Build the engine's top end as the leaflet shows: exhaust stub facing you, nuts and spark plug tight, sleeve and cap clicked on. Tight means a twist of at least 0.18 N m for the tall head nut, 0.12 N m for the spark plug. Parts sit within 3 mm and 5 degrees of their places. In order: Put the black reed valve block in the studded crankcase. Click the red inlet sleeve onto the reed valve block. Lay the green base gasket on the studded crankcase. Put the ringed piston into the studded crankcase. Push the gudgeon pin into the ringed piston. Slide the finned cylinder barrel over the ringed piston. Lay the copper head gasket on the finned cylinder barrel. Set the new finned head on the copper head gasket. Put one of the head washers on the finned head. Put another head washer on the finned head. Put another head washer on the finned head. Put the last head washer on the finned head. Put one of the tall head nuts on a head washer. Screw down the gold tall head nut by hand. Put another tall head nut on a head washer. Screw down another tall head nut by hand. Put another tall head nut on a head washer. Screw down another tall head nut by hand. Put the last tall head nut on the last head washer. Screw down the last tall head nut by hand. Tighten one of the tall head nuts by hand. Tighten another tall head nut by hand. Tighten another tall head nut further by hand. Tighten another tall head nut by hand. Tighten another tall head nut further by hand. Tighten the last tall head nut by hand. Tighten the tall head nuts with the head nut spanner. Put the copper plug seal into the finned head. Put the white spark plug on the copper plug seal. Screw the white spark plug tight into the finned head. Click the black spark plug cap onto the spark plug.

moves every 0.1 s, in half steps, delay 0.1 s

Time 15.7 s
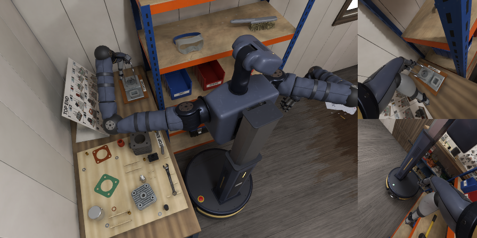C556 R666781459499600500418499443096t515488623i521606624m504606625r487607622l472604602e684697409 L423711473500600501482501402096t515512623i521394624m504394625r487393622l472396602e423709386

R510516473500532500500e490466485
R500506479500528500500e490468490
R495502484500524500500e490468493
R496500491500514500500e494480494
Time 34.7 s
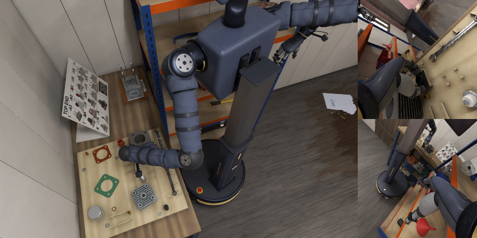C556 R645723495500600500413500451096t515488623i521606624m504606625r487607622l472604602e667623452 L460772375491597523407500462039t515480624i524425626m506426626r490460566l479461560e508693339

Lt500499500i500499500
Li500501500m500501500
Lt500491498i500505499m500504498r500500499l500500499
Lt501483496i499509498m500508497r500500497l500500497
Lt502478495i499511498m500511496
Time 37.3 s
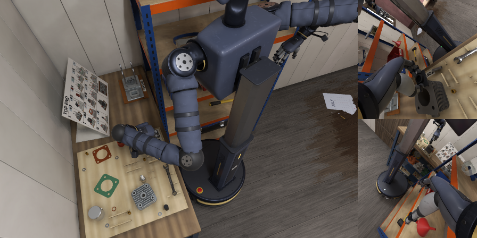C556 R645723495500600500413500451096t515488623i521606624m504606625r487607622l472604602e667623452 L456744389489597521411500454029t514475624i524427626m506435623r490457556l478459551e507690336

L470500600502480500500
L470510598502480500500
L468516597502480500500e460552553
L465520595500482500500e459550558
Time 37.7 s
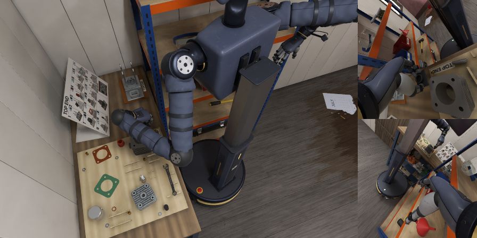C556 R645723495500600500413500451096t515488623i521606624m504606625r487607622l472604602e667623452 L449745410486597519419500441029t514475624i524427626m506435623r490457556l478459551e498699344

L465522595500486500500e456544561
L463520596500488502500e452538561
L461518594e448534564
L460514592e441528570
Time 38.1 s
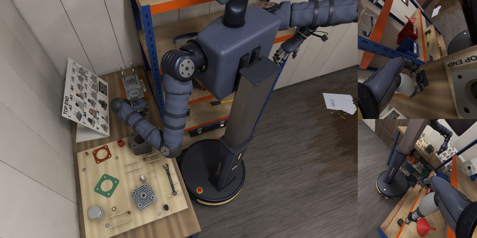C556 R645723495500600500413500451096t515488623i521606624m504606625r487607622l472604602e667623452 L441750431484597517426500433029t514475624i524427626m506435623r490457556l478459551e488709357

L461510594502506500500e436520573
L463506596502514500500e431514578
L466506597502520502500e430508584
L468508597500522502500e435502590
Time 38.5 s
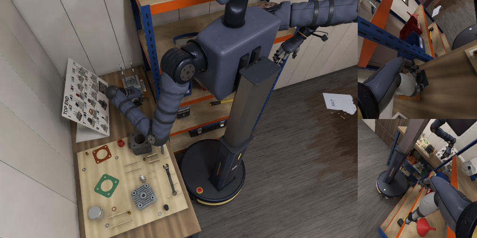C556 R645723495500600500413500451096t515488623i521606624m504606625r487607622l472604602e667623452 L433752449486597518423500437029t514475624i524427626m506435623r490457556l478459551e473714373

L471510596500524500500e440494595
L477514595500526500500e447490595
L482518586500524502500e458486589
L485520575502520502500e470486580
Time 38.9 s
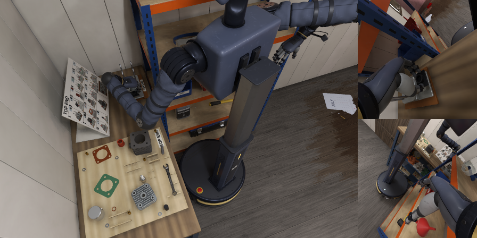C556 R645723495500600500413500451096t515488623i521606624m504606625r487607622l472604602e667623452 L426755473489597520411500454029t514475624i524427626m506435623r490457556l478459551e459713394

L490520557502514500500
L492520541500510500500
L497514523
hold
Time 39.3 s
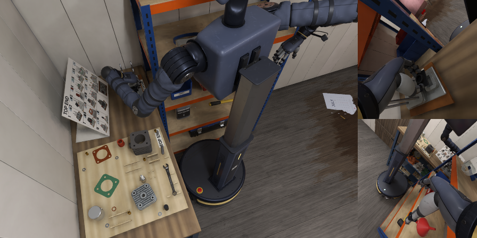C556 R645723495500600500413500451096t515488623i521606624m504606625r487607622l472604602e667623452 L424759484492597521407500463029t514475624i524427626m506435623r490457556l478459551e454710408

hold
L500498498
hold
hold
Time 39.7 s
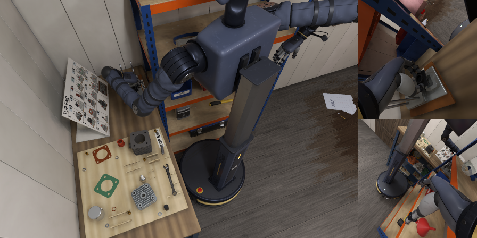C556 R645723495500600500413500451096t515488623i521606624m504606625r487607622l472604602e667623452 L424760484491597522407500463029t514475624i524427626m506435623r490457556l478459551e454710409

hold
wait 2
L498502500500502500500
L497506503
L497508503
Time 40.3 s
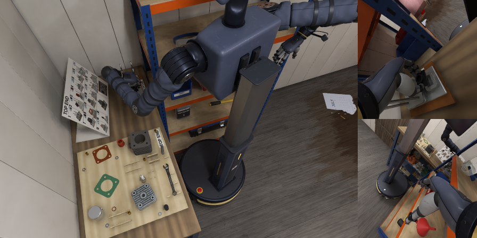C556 R645723495500600500413500451096t515488623i521606624m504606625r487607622l472604602e667623452 L424760484491597522407500464029t514475624i524427626m506435623r490457556l478459551e453710410

L497510503500502500500
L497510503
L498510502
L498510502
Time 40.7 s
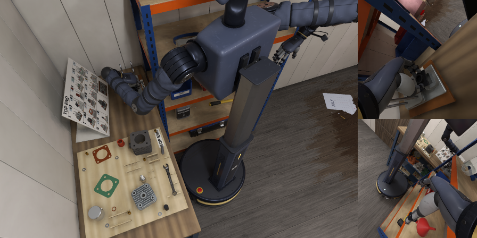C556 R645723495500600500413500451096t515488623i521606624m504606625r487607622l472604602e667623452 L423762485492597522406500465029t514475624i524427626m506435623r490457556l478459551e453709411

L498514502
L500500500
hold
hold
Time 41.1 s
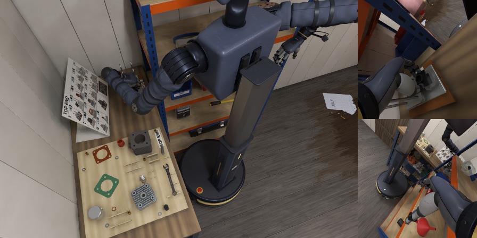C556 R645723495500600500413500451096t515488623i521606624m504606625r487607622l472604602e667623452 L423762485492597522406500465029t514475624i524427626m506435623r490457556l478459551e453709411

hold
hold
hold
L500502502
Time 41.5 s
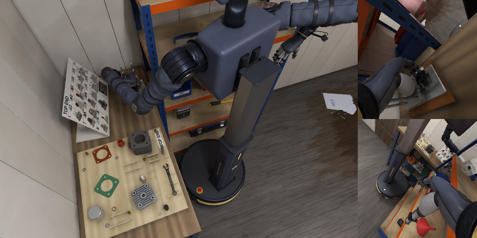C556 R645723495500600500413500451096t515488623i521606624m504606625r487607622l472604602e667623452 L423762485492597522406500465029t514475624i524427626m506435623r490457556l478459551e453709411

L498506502
L498512500
L500516500
L500500500
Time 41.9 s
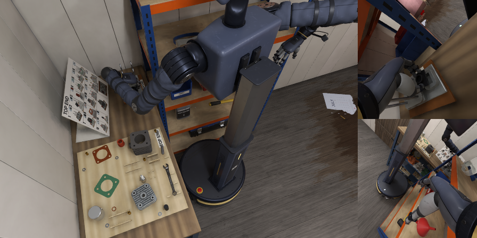C556 R645723495500600500413500451096t515488623i521606624m504606625r487607622l472604602e667623452 L423762486492597522406500465029t514475624i524427625m506435623r490457556l478459551e453709412

hold
hold
hold
hold
